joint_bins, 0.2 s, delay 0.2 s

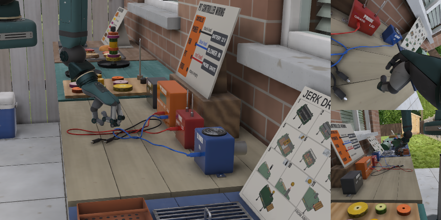R joints 72 54 130 -42 -7, 203 -401 76, -6 -4 -100, 40 -92 1, 13, tips 17 27 106, 17 66 108, 6 43 74. Torso joints 788. Base. Camera -503 -1612 514, 58 77 -26, 80 -60 1

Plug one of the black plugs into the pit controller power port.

125 143 142 91 105 33 128 128 128 128 128 128 128 128 128 128 128 128 128
